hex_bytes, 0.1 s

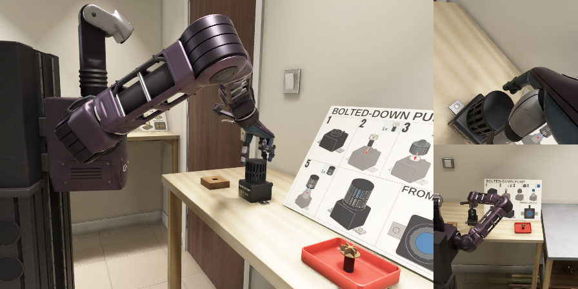R 114 165 800, -1 100 0, 82 1 58, 76, tips 12 -6 104, 20 81 107, 5 84 105, -9 34 51, -19 34 47. Base. Camera 1128, 0 16 99, 100 -3 0

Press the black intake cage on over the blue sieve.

7FC77075380080080010B800800800800800800800800800800800800800800800800800800
